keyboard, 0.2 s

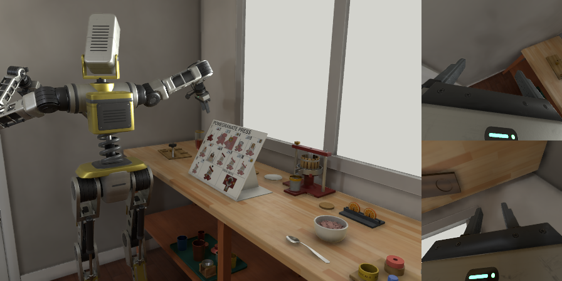R -30 272 2085, 24 88 40, -54 -22 81, 42. L -913 171 1780, 4 64 76, 100 0 -5, 110. Base. Camera 551, 0 22 98, 100 0 0

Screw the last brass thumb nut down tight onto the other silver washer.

R> a24 f25 s2 k3 e1 j2
